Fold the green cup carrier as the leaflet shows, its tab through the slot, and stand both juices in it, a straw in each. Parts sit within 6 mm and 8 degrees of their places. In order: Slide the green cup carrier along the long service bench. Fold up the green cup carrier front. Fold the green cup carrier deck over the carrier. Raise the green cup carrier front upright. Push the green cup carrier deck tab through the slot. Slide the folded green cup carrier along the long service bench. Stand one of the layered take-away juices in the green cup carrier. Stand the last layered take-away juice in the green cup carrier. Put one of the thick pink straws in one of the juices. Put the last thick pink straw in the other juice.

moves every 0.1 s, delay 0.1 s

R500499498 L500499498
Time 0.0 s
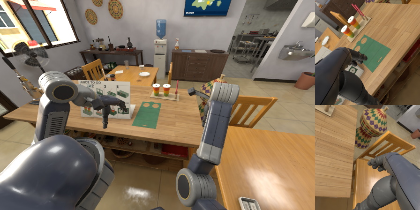C539 R563594345500600500552500586096t515488623i521606624m504606625r487607622l472604602e529597273 L452584334500600500449500414096t515512623i521394624m504394625r487393622l472396602e399594289 E531539

B501503503
B505512511
B509523522
B512534532
B515543540
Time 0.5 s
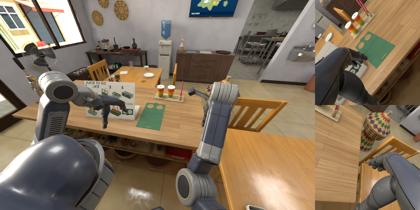C538 R562594346500600500551500586096t515488623i521606624m504606625r487607622l472604602e527597274 L452584335500600500449500414096t515512623i521394624m504394625r487393622l472396602e397594291 E531539

B518549546
L498500499 B519553551
R500499498 B520556553
B519555552
B518552549
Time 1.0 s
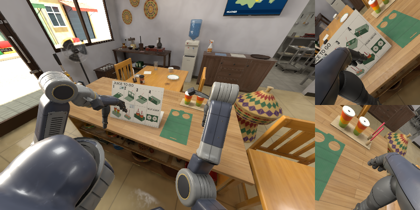C539 R562594345500600500551500586096t515488623i521606624m504606625r487607622l472604602e529597272 L452584334500600500449500414096t515512623i521394624m504394625r487393622l472396602e399594289 E531539

B516546544
B514539536
B511529527
B507518518
hold
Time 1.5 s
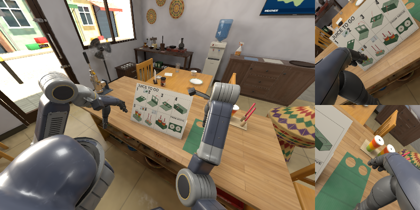C539 R563594344501600499552500586096t515488623i521606624m504606625r487607622l472604602e530597271 L453584333500600500449500414096t515512623i521394624m504394625r487393622l472396602e400594288 E531539

hold
hold
hold
hold
hold
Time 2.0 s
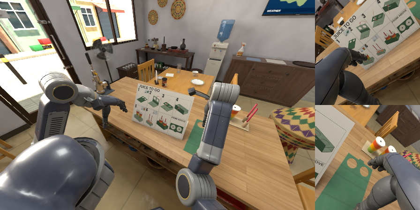C539 R563594345500600500552500586096t515488623i521606624m504606625r487607622l472604602e529597273 L452584334500600500449500414096t515512623i521394624m504394625r487393622l472396602e398594290 E531539

hold
hold
hold
hold
E498501
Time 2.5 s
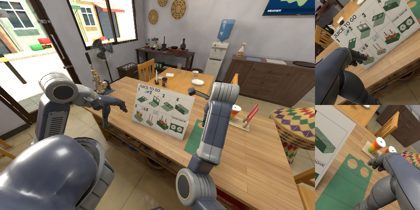C539 R563594345500600500552500586096t515488623i521606624m504606625r487607622l472604602e529597273 L452584334500600500449500414096t515512623i521394624m504394625r487393622l472396602e399594290 E531539

E481508
E452520
E421534
E403542
E404541
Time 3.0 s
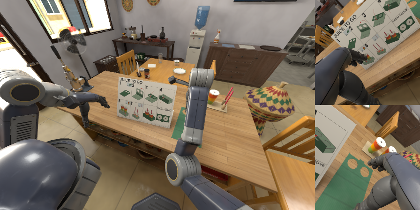C546 R528591359500600500526500597096t515488623i521606624m504606625r487607622l472604602e515595280 L425581318500600500474500403096t515512623i521394624m504394625r487393622l472396602e386592260 E515546

E426531
hold
hold
hold
hold
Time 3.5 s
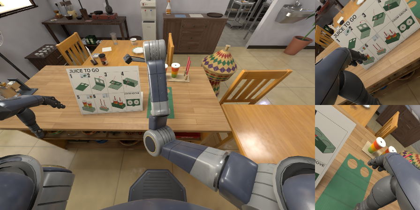C552 R494589364500600500500500600096t515488623i521606624m504606625r487607622l472604602e502593284 L405579298500600500500500400096t515512623i521394624m504394625r487393622l472396602e382590232 E500552

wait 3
R501499499
R501497501501499500500
R502494504502497500500e504500505
R503491507504495499500e508501509
R504488511506493499500e512501512
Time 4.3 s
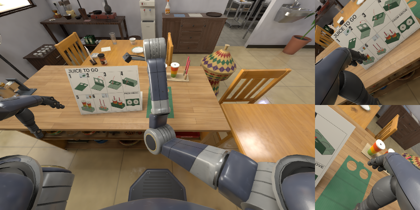C552 R494588366501600502497498600096t515488623i521606624m504606625r487607622l472604602e503593286 L405579298500600500500500400096t515512623i521394624m504394625r487393622l472396602e382590232 E500552

R504485514507491498500e515501515
R505483515508489497500e519501518
R506482516510486496500e523501519
R507482517510485494500e527501520
R508484517510484493500e532501521
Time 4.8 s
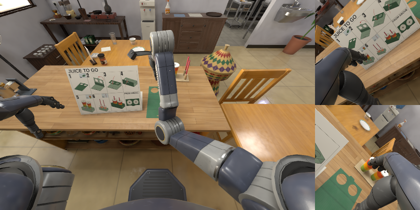C552 R497578376506598520472482594096t515488623i521606624m504606625r487607622l472604602e515593297 L405579298500600500500500400096t515512623i521394624m504394625r487393622l472396602e382590232 E500552

R508487516510482491500e536501521
R509491514510481490500e540502519
R511497512508480489500e544501517
R513503510507480488500e548500515
R515511508505479488500e550500511
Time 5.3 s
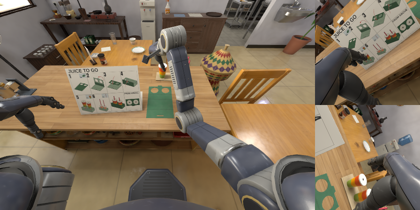C552 R502575385516590540436478574096t515488623i521606624m504606625r487607622l472604602e538593307 L405579298500600500500500400096t515512623i521394624m504394625r487393622l472396602e382590232 E500552

R518519506502479488500e552500507
R521527503500480488500e553499503
R524533499498481489500e553499498
R528538495495482491500e552498494
R531542491493484494500e551498490
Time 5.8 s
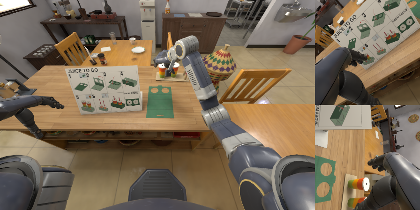C552 R514591386519587545411497545096t515488623i521606624m504606625r487607622l472604602e567593307 L405579298500600500500500400096t515512623i521394624m504394625r487393622l472396602e381590232 E500552

R533544488492486496500e548498486
R534545484491487498500e545497483
R534544481490489500500e541497480
R534541479490492502500e537497479
R532538478490494503500e533496479
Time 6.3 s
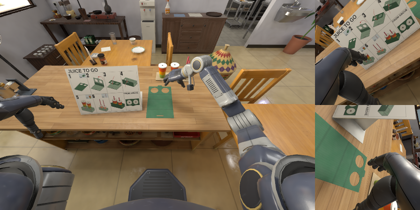C552 R531616377513593534403505523096t515488623i521606624m504606625r487607622l472604602e591592297 L404579298500600500500500400096t515512623i521394624m504394625r487393622l472396602e381590232 E500552

R530534478491496504500e528497479
R526529478492497505500e523498480
R523525479493498505500e519498482
R519520482494499504500e516498485
R515516485495500504500e512498488
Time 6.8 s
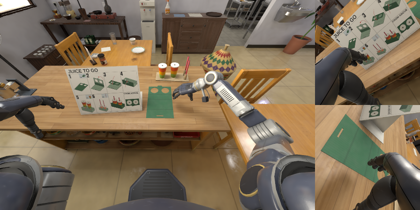C552 R544632365504598521402500517096t515488623i521606624m504606625r487607622l472604602e604590286 L404579298500600500500500400096t515512623i521394624m504394625r487393622l472396602e381590232 E500552

R512511488496501503500e508498491
R508507492497500502500e505499494
R504504496e502500498
Re501499500
hold
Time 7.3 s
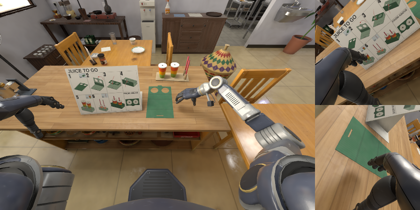C552 R548635362500599516402497518096t515488623i521606624m504606625r487607622l472604602e607590283 L404579298500600500500500400096t515512623i521394624m504394625r487393622l472396602e381590232 E500552

R500499499
hold
hold
hold
R500499499
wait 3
Rt511507502i500505498m500502500
Rt543533499i502515493m500510498r499506498l499501499
Rt559563483i504530481m500524494r498514495l496506496
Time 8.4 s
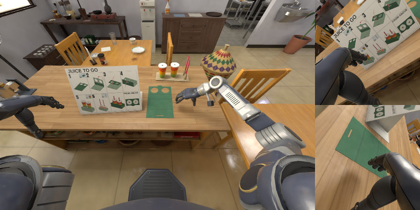C552 R548635362500599516402498518096t532498625i522612622m504610625r487608621l472604602e607590283 L404579298500600500500500400096t515512623i521394624m504394625r487393622l472396602e381590232 E500552

Rt543584463i505528479m500538483r497527485l492513490
Rt499584453i504522479m500534480r496529481l491515487
Rt482553468i502512487m501516488r497520485l492512488
Rt481524486i501506493m501507492r498510491
Rt490507497r499504495
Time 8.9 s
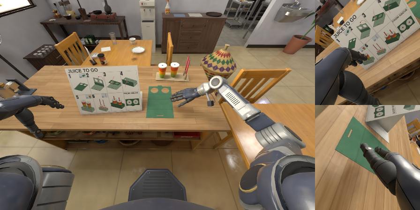C552 R548635362500599516402498518032t562600576i527642599m505650605r483643600l461618591e607590283 L404579298500600500500500400096t515512623i521394624m504394625r487393622l472396602e381590232 E500552

Rt494503499i500500499
R501499498i500500499l499503496
Rt498501500i500500499 Li501500500m501500500r500516501l500505502
Rt500501499i500500499 Li502500500r500543492l502529507
Ri500504495 Li502500500m502500500r502561465l506557491
